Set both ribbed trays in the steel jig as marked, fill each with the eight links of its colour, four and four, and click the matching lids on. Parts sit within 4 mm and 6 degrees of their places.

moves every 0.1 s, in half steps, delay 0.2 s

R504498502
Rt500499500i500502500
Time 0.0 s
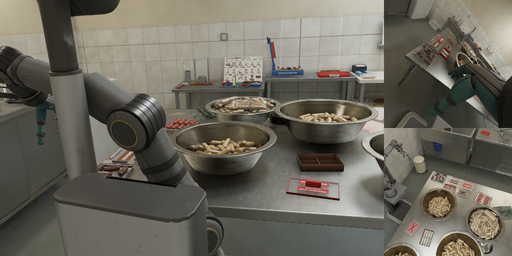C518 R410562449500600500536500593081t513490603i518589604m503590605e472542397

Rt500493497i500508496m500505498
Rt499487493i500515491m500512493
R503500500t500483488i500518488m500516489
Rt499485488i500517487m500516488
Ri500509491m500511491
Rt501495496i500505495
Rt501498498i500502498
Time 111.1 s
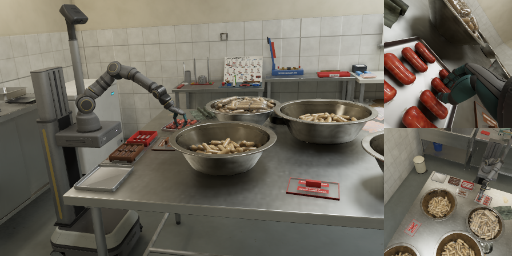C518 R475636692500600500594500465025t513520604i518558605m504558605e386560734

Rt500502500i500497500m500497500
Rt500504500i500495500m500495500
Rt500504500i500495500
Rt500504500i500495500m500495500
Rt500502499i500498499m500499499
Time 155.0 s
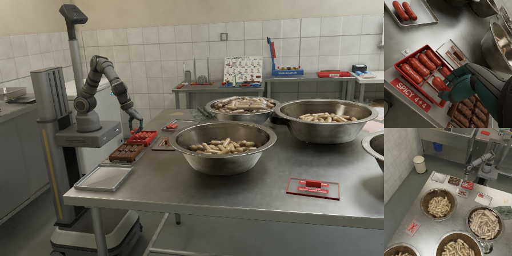C518 R420624643472596507593529478017t513524604i518554606m503554605e370547707

R500502500
hold
hold
R495512503500502500500
R492524506
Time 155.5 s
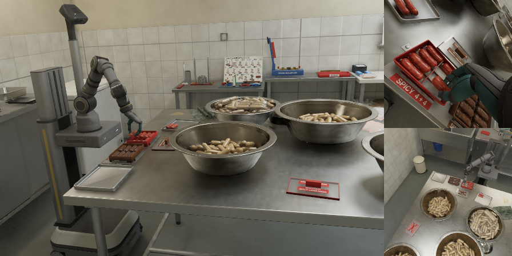C518 R419626642471595507593530479017t513524604i518554606m503554605e371548706

R490530507
R493526505t500506499i499495499
R496516501t500502500i500498500m500499500
Rt500499500i500501500m500501500
Rt500499500i500502500m500502500
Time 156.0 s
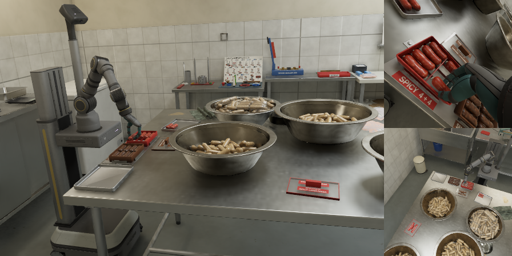C518 R417631643471595507593530478017t513524605i518554606m503554605e371548706

R500500500t500499500i500502500m500502500
Rt500498500i500503500m500503500
Ri500503500
hold
hold
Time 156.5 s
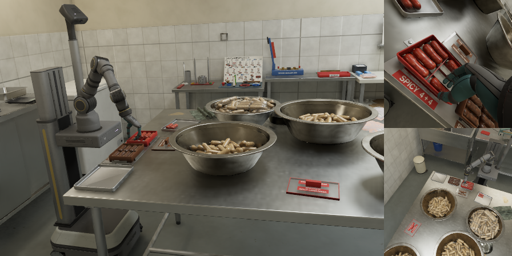C518 R417632643471595507593530478023t512522605i518557606m503557605e371548706

hold
Ri500499500
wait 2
R500476500
R505454504499500498500
R528440527497502495500
R557446553496506491500
R585464577496508488500
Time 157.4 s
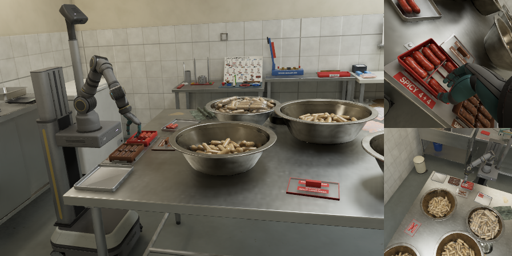C518 R418627644472596507593529478025t512521605i518558606m503558605e370547706

R600482591497508485500
R606494599496510483500
R605496602496510483500
R600496605495510482500e512504548
R597496608495508482500
